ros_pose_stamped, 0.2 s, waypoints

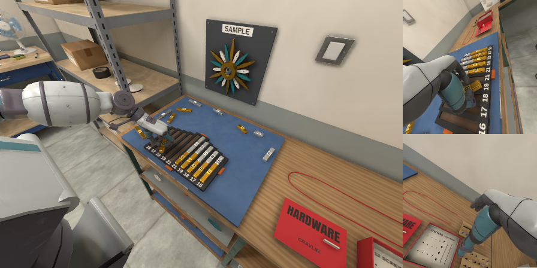R 557 -414 320, 0 0 -100, 100 0 0, 119, tips 21 -14 152, 30 130 154, 6 130 155. L 432 491 74, 7 -10 -99, -51 85 -13, 5, tips 25 -39 133, 27 -74 135, 9 -55 79. Base. Head 39 44. Camera 168 51 619, 56 45 -70, 63 -78 0
right_pose: {position: {x: 0.5565, y: -0.4141, z: 0.3195}, orientation: {x: 0.707, y: 0.707, z: 0.000, w: 0.001}}
right_gripper: {position: 0.1190}
right_thumb: {thumb_x: 0.0213, thumb_y: -0.0135, thumb_z: 0.1519}
right_index: {index_x: 0.0300, index_y: 0.1296, index_z: 0.1536}
right_middle: {middle_x: 0.0057, middle_y: 0.1303, middle_z: 0.1545}
left_pose: {position: {x: 0.4319, y: 0.4907, z: 0.0740}, orientation: {x: -0.265, y: 0.962, z: -0.060, w: 0.020}}
left_gripper: {position: 0.0051}
left_thumb: {thumb_x: 0.0246, thumb_y: -0.0394, thumb_z: 0.1330}
left_index: {index_x: 0.0267, index_y: -0.0743, index_z: 0.1353}
left_middle: {middle_x: 0.0089, middle_y: -0.0553, middle_z: 0.0794}
base: {forward: 0.0000, left: 0.0000, turn_left: 0.000}
head: {pan: 0.678, tilt: 0.774}

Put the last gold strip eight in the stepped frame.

right_pose: {position: {x: 0.5564, y: -0.4142, z: 0.3195}, orientation: {x: 0.707, y: 0.707, z: 0.000, w: 0.000}}
left_pose: {position: {x: 0.4392, y: 0.4631, z: 0.0740}, orientation: {x: -0.175, y: 0.982, z: -0.062, w: 0.013}}
left_gripper: {position: 0.0000}
left_thumb: {thumb_x: 0.0252, thumb_y: -0.0442, thumb_z: 0.1310}
left_index: {index_x: 0.0275, index_y: -0.0695, index_z: 0.1329}
left_middle: {middle_x: 0.0089, middle_y: -0.0553, middle_z: 0.0793}
base: {forward: 0.0000, left: 0.0002, turn_left: 0.000}
